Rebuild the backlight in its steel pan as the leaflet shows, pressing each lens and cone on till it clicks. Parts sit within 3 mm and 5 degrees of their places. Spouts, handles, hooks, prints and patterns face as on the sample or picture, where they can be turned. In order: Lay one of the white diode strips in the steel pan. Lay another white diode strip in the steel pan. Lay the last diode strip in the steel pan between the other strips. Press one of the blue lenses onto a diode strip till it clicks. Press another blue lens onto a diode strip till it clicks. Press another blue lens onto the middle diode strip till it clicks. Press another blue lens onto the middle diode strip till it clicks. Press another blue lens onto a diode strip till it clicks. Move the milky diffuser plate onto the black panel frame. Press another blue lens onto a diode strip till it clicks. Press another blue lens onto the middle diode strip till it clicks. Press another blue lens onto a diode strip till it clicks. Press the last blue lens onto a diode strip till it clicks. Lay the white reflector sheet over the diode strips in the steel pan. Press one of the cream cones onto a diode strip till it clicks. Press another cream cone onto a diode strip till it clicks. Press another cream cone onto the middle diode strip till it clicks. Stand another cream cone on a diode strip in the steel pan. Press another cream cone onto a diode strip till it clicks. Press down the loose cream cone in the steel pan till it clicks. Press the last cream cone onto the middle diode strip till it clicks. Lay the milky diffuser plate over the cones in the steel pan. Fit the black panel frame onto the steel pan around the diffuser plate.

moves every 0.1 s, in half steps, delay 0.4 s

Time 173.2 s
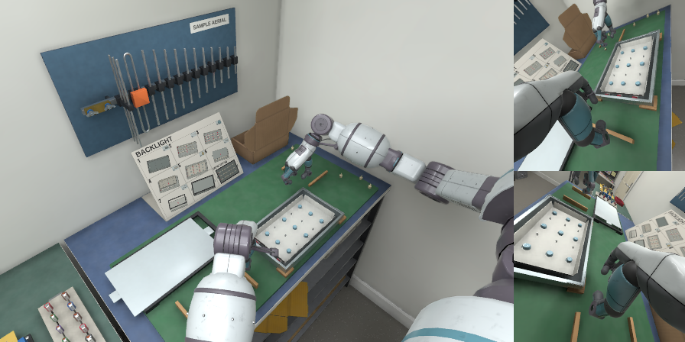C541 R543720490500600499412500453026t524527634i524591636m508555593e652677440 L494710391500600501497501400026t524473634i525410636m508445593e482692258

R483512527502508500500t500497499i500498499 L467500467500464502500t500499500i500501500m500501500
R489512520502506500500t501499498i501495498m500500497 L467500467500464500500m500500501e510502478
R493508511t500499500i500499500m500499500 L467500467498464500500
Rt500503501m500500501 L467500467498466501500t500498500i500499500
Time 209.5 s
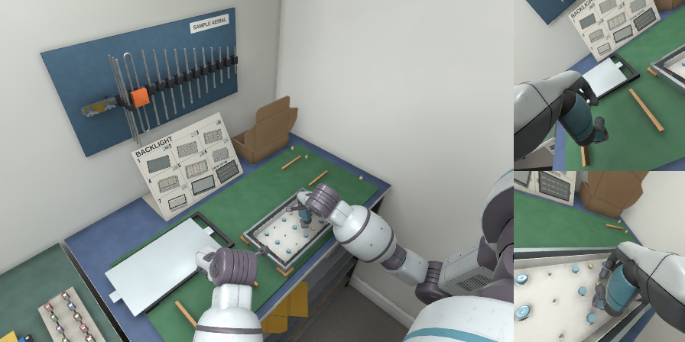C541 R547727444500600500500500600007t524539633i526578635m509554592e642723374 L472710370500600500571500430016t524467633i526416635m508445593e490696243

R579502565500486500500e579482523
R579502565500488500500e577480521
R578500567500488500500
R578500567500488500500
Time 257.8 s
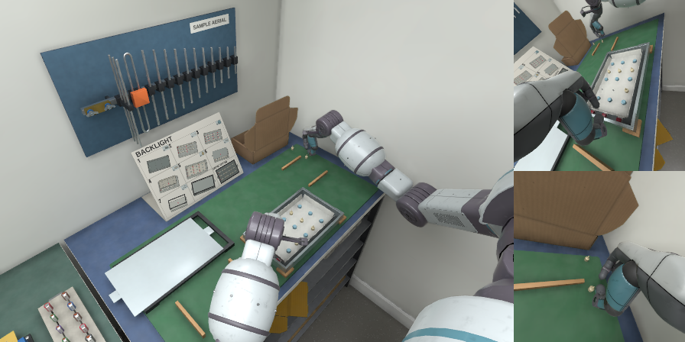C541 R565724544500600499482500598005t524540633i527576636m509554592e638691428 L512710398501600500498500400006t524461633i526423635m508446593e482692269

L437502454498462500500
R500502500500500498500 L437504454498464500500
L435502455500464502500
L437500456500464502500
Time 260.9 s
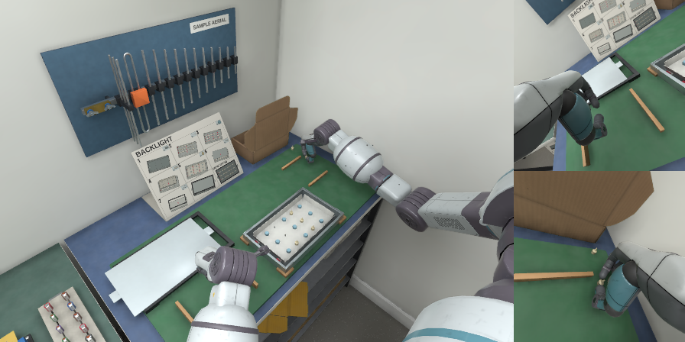C541 R564733542500600500482500598007t524539633i527578635m509554592e638694425 L472710369500600500571500429006t524461633i526423635m508446593e484689241

R498494500t500502500i500499501
Rt500505500i500496500
Ri500495500
Rt500504500i501495500
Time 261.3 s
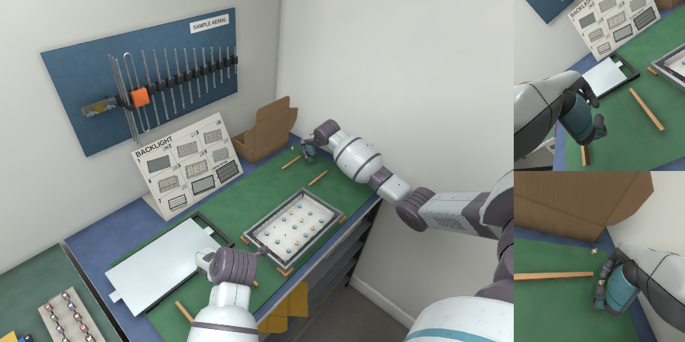C541 R563733542500600500482500598007t524539633i526577635m509554592e638694425 L472710369500600500571500429006t524461633i526423635m508446593e484689240

Rt500503500i500495500
Rt500499499i500499499
Rt501502498i501497498m500500498
Rt501505497i501495497m500499496
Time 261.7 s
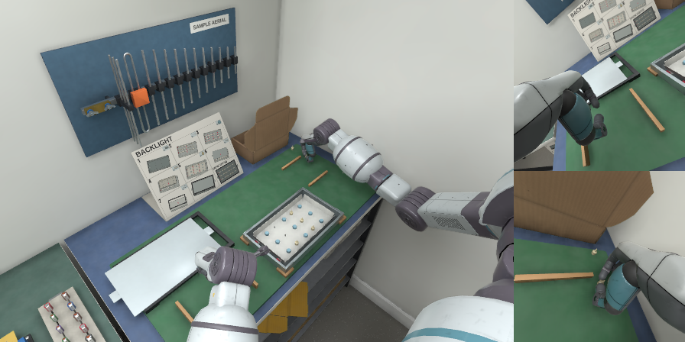C541 R563732542500600500482500598000t524543633i527574635m509554592e637694426 L472710369500600500571500429006t524461633i526423635m508446593e484689240

R502498500t501506497
R502484500t501507497i501494497m500500496
R499468496m500500496
R491452479500504500500t501506498i501495498m500500496
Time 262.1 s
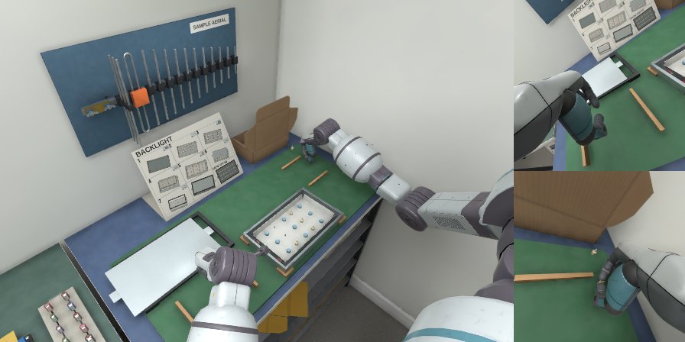C541 R563732542501600500482500598000t524543632i527572635m509554591e637694426 L472710369500600500571500429006t524461633i526423635m508446593e484689240

R483448459500508500500t501503499i501497499m500500496
R472464431500512500500m500500496
R464484413498516500500t501504498i501496498m500500496
R462498402498518500500t501505498i501495498m500501497
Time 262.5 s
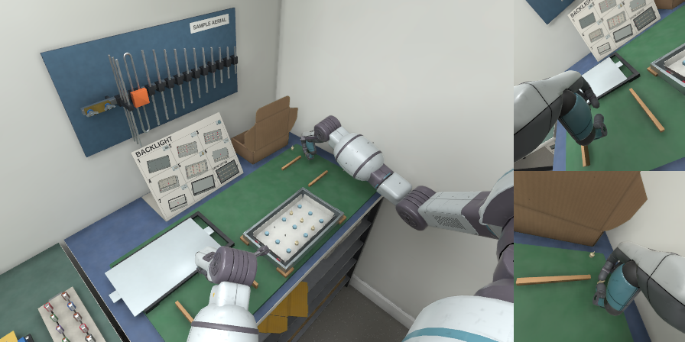C541 R563727541500600500483500598000t524544632i527571635m509554586e638693426 L472710370500600500571500429006t524461633i526423635m508446593e484689240

R460498402498518500500t501506498e482534456
R458502401499518498500t501507497i500494497m500502498e478532457
R460502402499520498500i500493497e472530456
R459504399498520500500t501507497
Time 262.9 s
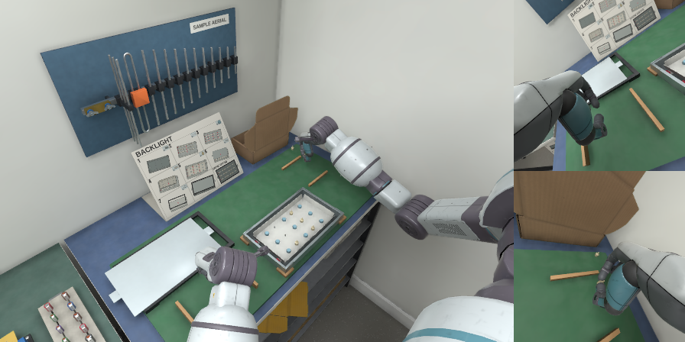C541 R557721526500600500493500600000t524544632i528571635m509554581e636698421 L472710369500600500571500429006t524461633i526423635m508446593e484689240

R458500401498518500500t501508497i501492497
R459502399499518498500
R460502402499518498500
R460500402499518498500e462518456
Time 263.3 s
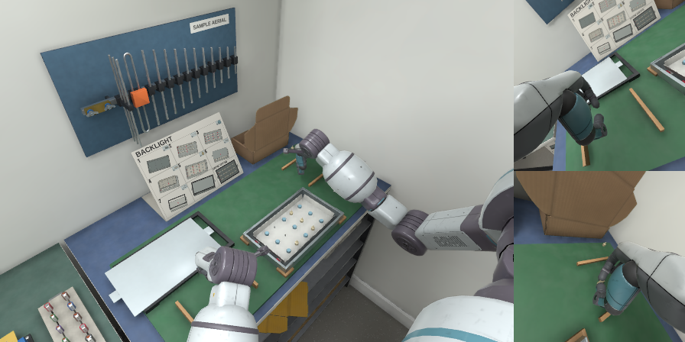C541 R549721504500600500507500600000t524544633i527571635m509556579e632706411 L472710369500600500571500429006t524461633i526423635m508446593e484689240

R460502402499518498500e460516455
R458502401498518500500e456514452
R459502399498518500500e455514450
R458498401499518498500e453510449
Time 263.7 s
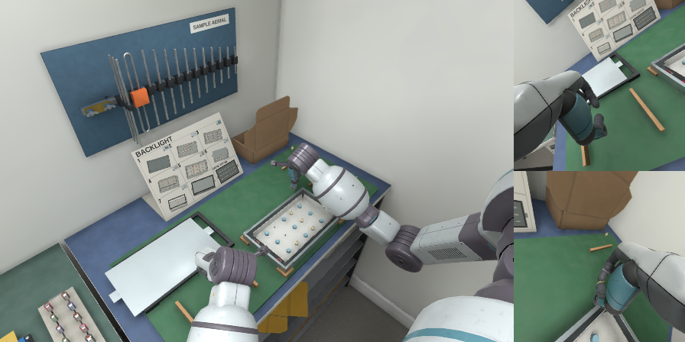C541 R540721483499600501520499598000t524544633i527571636m509556578e625712399 L472710369500600500571500429006t524461633i526423635m508446593e484689241

R460502402499520498500e448510442
R460500404498518500500e433512411
R463506408498516500500e425512387
R466510420499516498500e435504395 Le495494497
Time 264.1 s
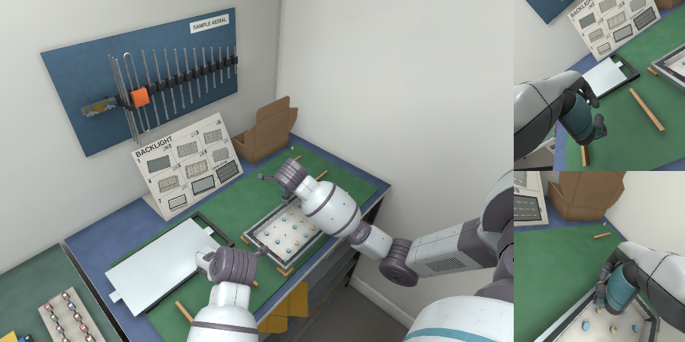C541 R532721462499600501534500594000t524544633i527571636m509556578e617715389 L472710369500600500571500429006t524461633i526423635m508446593e484689241

R471518433500514498500e457500422
R485526461t502507497i501494497e490502465
R497532487t502505498i501496498e512506501
R500520500t502504498e512502511
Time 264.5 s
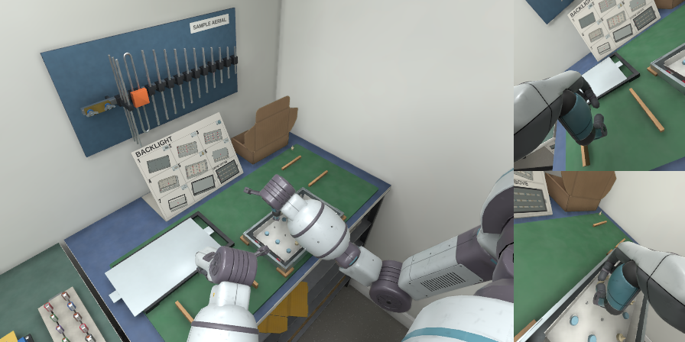C541 R524721442499600500546501589000t524544633i527571636m509556578e604718370 L472710369500600500571500430006t524461633i526423635m508446593e484690241

R500508502498500500500i500497498
Ri500497498m500500501
R500502498
hold
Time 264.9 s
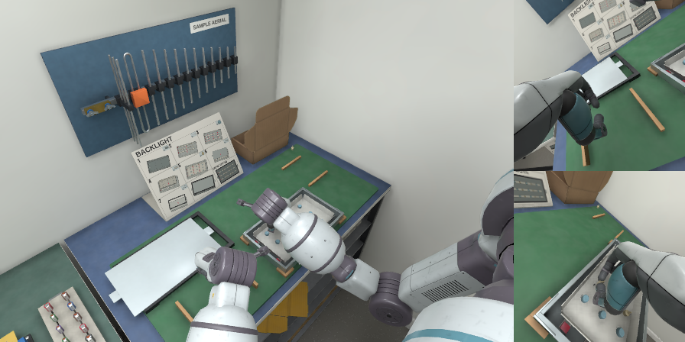C541 R521727434500600500550500587000t524544633i527571636m509556578e600718361 L472710369500600500571500429006t524461633i526423635m508446593e483689240

hold
R501500502
R501498502
hold
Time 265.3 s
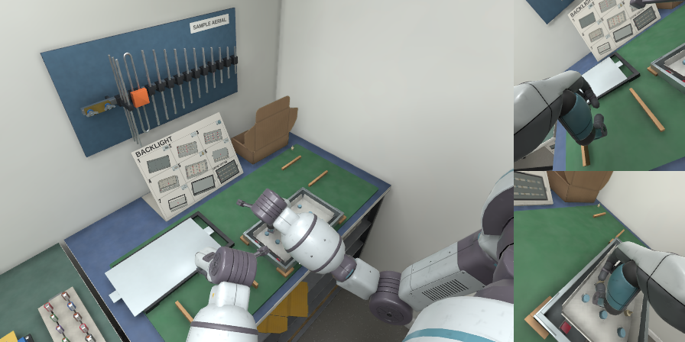C541 R521727434500600500550500587000t525544633i527571636m509556579e601718361 L472710369500600500571500429006t524461633i526423635m508446593e483689240

Rt501505498i501495498m500500499
hold
hold
R497504503
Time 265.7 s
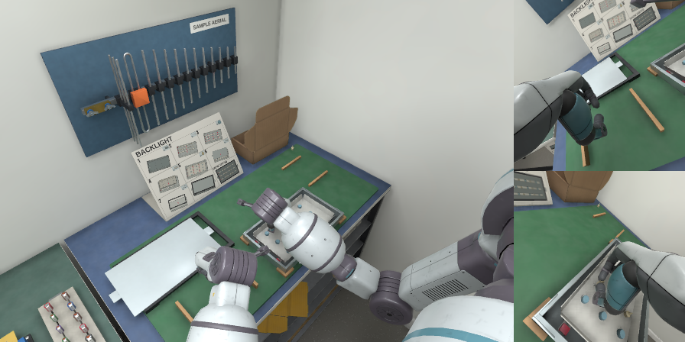C541 R521727435500600500550500587000t525544633i527571636m509556579e601718362 L472710369500600500571500429006t524461633i526423635m508446593e483689240

R495506505e501498511
R495504503
hold
hold
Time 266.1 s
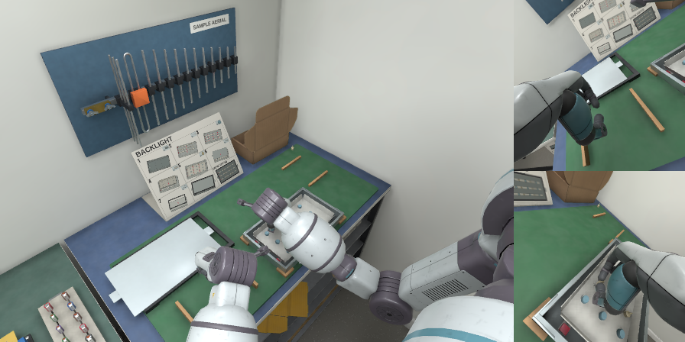C541 R521727435500600500550500587000t525544633i527571636m509556578e601718362 L472710369500600500571500429006t524461633i526423635m508446593e483689240

hold
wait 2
R500506502e504502507
R500512502e509502513
R501514502e512502511
